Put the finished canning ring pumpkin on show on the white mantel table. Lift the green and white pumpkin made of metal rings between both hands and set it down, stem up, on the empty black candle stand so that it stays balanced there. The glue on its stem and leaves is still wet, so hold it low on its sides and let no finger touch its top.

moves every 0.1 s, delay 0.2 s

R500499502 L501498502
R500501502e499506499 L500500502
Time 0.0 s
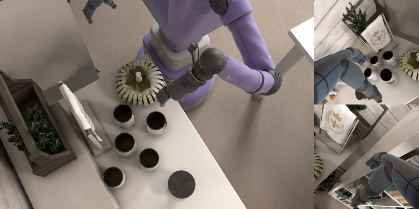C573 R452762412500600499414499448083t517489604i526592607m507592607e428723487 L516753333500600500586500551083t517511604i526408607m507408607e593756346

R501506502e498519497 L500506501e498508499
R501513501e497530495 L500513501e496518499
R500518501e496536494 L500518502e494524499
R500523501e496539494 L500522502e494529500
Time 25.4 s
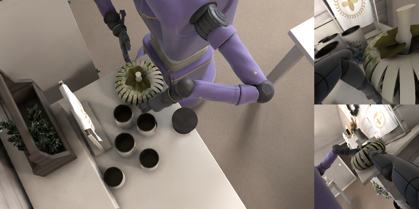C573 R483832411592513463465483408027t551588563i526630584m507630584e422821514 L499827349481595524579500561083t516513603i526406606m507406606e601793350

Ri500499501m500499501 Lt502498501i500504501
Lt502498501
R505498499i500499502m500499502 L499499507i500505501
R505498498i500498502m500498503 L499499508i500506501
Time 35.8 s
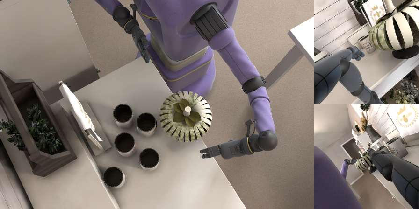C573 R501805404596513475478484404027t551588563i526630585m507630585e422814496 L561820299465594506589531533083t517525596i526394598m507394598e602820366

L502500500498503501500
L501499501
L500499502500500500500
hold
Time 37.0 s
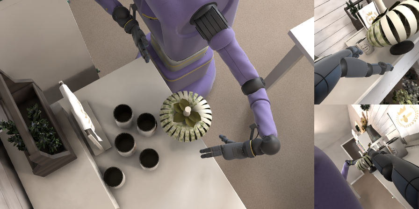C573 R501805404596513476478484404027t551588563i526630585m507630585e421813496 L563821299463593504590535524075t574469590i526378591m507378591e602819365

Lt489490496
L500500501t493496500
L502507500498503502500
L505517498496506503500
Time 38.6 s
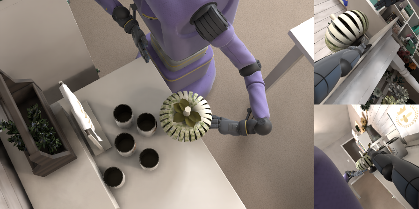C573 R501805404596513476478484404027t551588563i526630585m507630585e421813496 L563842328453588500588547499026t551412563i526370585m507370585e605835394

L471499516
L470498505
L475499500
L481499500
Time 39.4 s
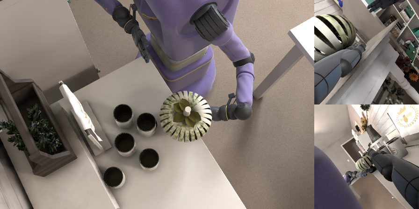C573 R501805404596513476478484404027t551588563i526630585m507630585e422813496 L545843341453588501588547499026t551412563i526370585m507370585e600841403

L500499497
L500499492
L501499486
L502499482500499499500
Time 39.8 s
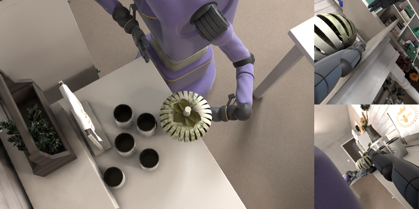C573 R501805404596513476478484404027t551588563i526630585m507630585e422813496 L545843340453588501588547499026t551412563i526370585m507370585e600841402

L502498479
L502498475
L502499474
L502499474
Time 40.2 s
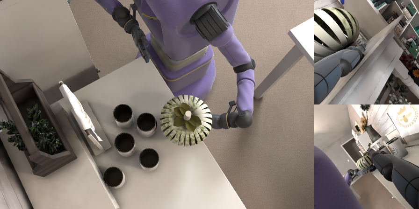C573 R501805404596513476478484404027t551588563i526630585m507630585e422813496 L546843333453589501589547499026t551412563i526370585m507370585e600839395

L502498474
L502498474
L503498474
L503498475
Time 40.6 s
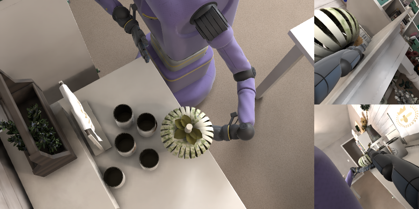C573 R501805404596513476478484404027t551588563i526630585m507630585e422813496 L546843319453588501588547499026t551412563i526370584m507370584e599837385

L502498475
L502499475m500500499
L502498474
L502498474
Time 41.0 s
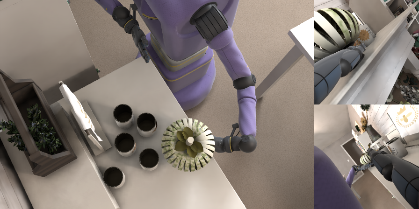C573 R501805404596513476478484404027t551588563i526630585m507630585e422813496 L548843307453588501588547499026t551412563i526370585m507370585e597832375

L500498474
L499498475
L497498475m500501500
L496498475m500501500
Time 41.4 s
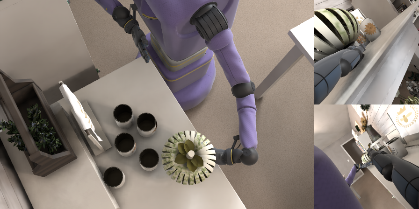C573 R501805404596513476478484404027t551588563i526630585m507630585e422813496 L548843296453589501589547499026t551412563i526370584m507370584e593827364

L496498477m500501500
L495498479
L495499483m500501501
L496498486
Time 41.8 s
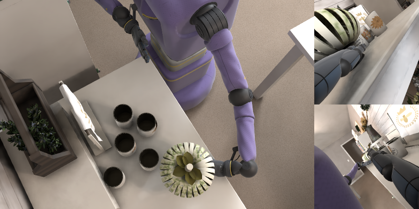C573 R501806404596513476478484404027t551588563i526630585m507630585e422813496 L546843285453589501589547499026t551412563i526371585m507371585e588819354

L498498490
L499498493
L499499497m500499500
hold
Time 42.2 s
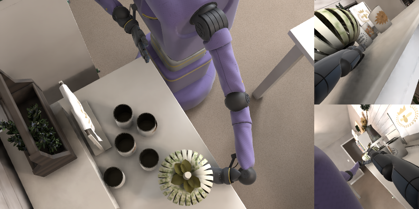C573 R501806404596513476478484404027t551588563i526630585m507630585e422813496 L545843278454589501589546499026t551412563i526371585m507371585e583813347

hold
hold
L504498508500500501500m500499499
L511497514
L524497514m500501500
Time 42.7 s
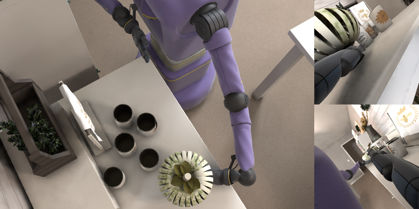C573 R501805404596513476478484404027t551588563i526630585m507630585e422813496 L545843278454589500589546499027t551412563i526370584m507370584e581811346

L536498511
L545498509
L549497508
L549493511
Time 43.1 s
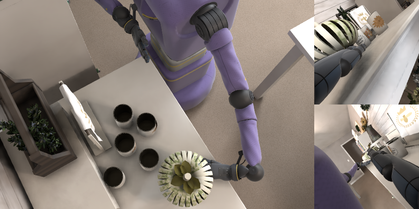C573 R501805404596513476478484404027t551588563i526630585m507630585e422813496 L554843282453588500588547499026t551412563i526370585m507370585e588814350

L547489516
L538485519
L530482520
L523483519
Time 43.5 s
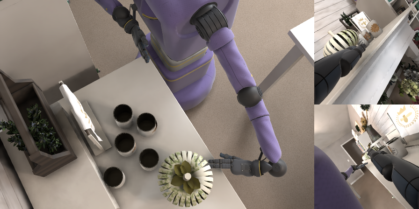C573 R501805404596513476478484404027t551588563i526630585m507630585e421813496 L576840287452588500588548499026t551412563i526370585m507370585e595808351

L517487515e515498512
L509492509
hold
hold
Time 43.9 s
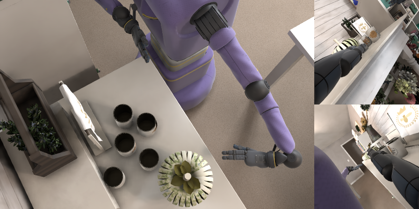C573 R501805404596513476478484404027t551588563i526630585m507630585e421813496 L585835293453588500588547499026t551412563i526370585m507370585e603808358

hold
hold
hold
hold
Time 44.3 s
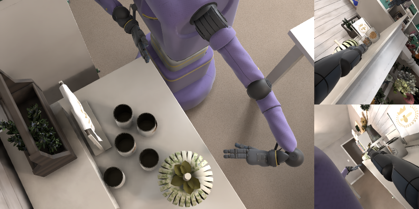C573 R501805404596513476478484404027t551588563i526630585m507630585e421813496 L587834295453588500588547499026t551412563i526370585m507370585e604808358

L500499502
hold
hold
L500498502
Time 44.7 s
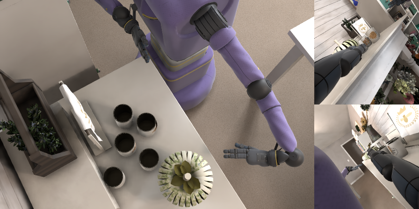C573 R501805404596513476478484404027t551588563i526630585m507630585e421813496 L587834295453588500588547499026t551412563i526370585m507370585e604808358

hold
hold
hold
hold
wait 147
done
